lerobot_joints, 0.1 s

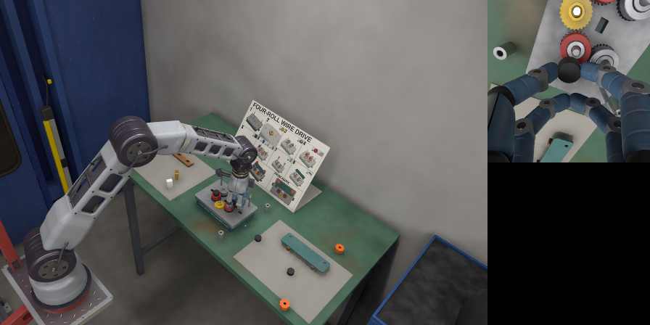R joints 17 35 83 0 61 -42, 893 -183 103, 0 0 -100, 91 42 0, 18, tips 19 -16 147, 18 18 146, -18 6 144, -18 -5 143. Torso joints 378. Base. Camera 125 -819 1156, 59 48 -65, 69 -72 9
{"j1.pos": 17.1, "j2.pos": 35.2, "j3.pos": 83.3, "j4.pos": 0.2, "j5.pos": 61.4, "j6.pos": -42.3, "grip.pos": 15, "thumb_x.pos": 18.6, "thumb_y.pos": -16.3, "thumb_z.pos": 146.6, "index_x.pos": 18.4, "index_y.pos": 18.2, "index_z.pos": 146.5, "middle_x.pos": -18.4, "middle_y.pos": 6.3, "middle_z.pos": 143.8, "ring_x.pos": -18.4, "ring_y.pos": -4.6, "ring_z.pos": 143.3, "t1.pos": 378.2, "forward.pos": 0.0, "left.pos": 0.0, "turn_left.pos": 0.0}

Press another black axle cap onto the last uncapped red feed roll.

{"j1.pos": 15.8, "j2.pos": 34.8, "j3.pos": 83.6, "j4.pos": 0.2, "j5.pos": 61.6, "j6.pos": -40.6, "grip.pos": 3, "thumb_x.pos": 18.6, "thumb_y.pos": -0.8, "thumb_z.pos": 140.4, "index_x.pos": 18.4, "index_y.pos": -3.9, "index_z.pos": 137.5, "middle_x.pos": -18.4, "middle_y.pos": -7.1, "middle_z.pos": 137.4, "ring_x.pos": -18.4, "ring_y.pos": 8.9, "ring_z.pos": 136.6, "t1.pos": 378.2, "forward.pos": 0.0, "left.pos": -0.1, "turn_left.pos": 0.0}
